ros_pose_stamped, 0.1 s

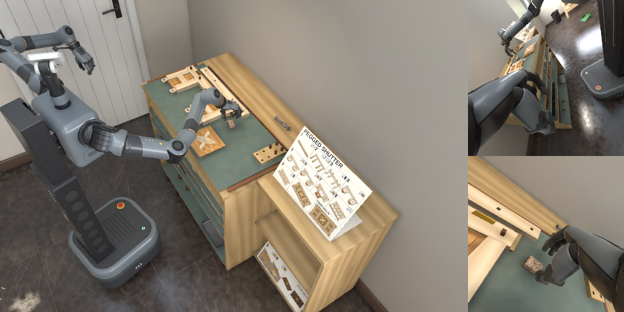R 725 -310 916, 0 -1 -100, 92 -39 1, 46, tips 17 16 124, 26 78 125, 6 78 125, -13 40 67. L 368 453 1003, 0 0 -100, -17 99 0, 20, tips 17 -21 107, 26 -72 109, 6 -44 75, -13 -40 67. Base. Camera -309 -1322 2294, 47 45 -76, 69 -72 0
right_pose: {position: {x: 0.7248, y: -0.3103, z: 0.9161}, orientation: {x: 0.835, y: 0.550, z: 0.000, w: 0.004}}
right_gripper: {position: 0.0455}
right_thumb: {thumb_x: 0.0167, thumb_y: 0.0159, thumb_z: 0.1235}
right_index: {index_x: 0.0264, index_y: 0.0779, index_z: 0.1248}
right_middle: {middle_x: 0.0056, middle_y: 0.0780, middle_z: 0.1247}
right_ring: {ring_x: -0.0131, ring_y: 0.0400, ring_z: 0.0668}
left_pose: {position: {x: 0.3685, y: 0.4527, z: 1.0033}, orientation: {x: -0.086, y: 0.996, z: -0.002, w: 0.000}}
left_gripper: {position: 0.0202}
left_thumb: {thumb_x: 0.0170, thumb_y: -0.0211, thumb_z: 0.1073}
left_index: {index_x: 0.0263, index_y: -0.0718, index_z: 0.1089}
left_middle: {middle_x: 0.0056, middle_y: -0.0440, middle_z: 0.0745}
left_ring: {ring_x: -0.0131, ring_y: -0.0402, ring_z: 0.0666}
base: {forward: 0.0000, left: 0.0000, turn_left: 0.000}

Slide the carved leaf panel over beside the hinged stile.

right_pose: {position: {x: 0.7161, y: -0.3120, z: 0.9159}, orientation: {x: 0.787, y: 0.617, z: 0.000, w: 0.003}}
right_gripper: {position: 0.0752}
right_thumb: {thumb_x: 0.0168, thumb_y: -0.0014, thumb_z: 0.1236}
right_index: {index_x: 0.0279, index_y: 0.0942, index_z: 0.1248}
right_middle: {middle_x: 0.0056, middle_y: 0.0947, middle_z: 0.1247}
right_ring: {ring_x: -0.0133, ring_y: 0.0399, ring_z: 0.0662}
left_pose: {position: {x: 0.3679, y: 0.4522, z: 1.0037}, orientation: {x: -0.086, y: 0.996, z: -0.002, w: 0.001}}
left_gripper: {position: 0.0201}
left_thumb: {thumb_x: 0.0170, thumb_y: -0.0214, thumb_z: 0.1072}
left_index: {index_x: 0.0258, index_y: -0.0710, index_z: 0.1088}
left_middle: {middle_x: 0.0056, middle_y: -0.0433, middle_z: 0.0744}
left_ring: {ring_x: -0.0131, ring_y: -0.0407, ring_z: 0.0666}
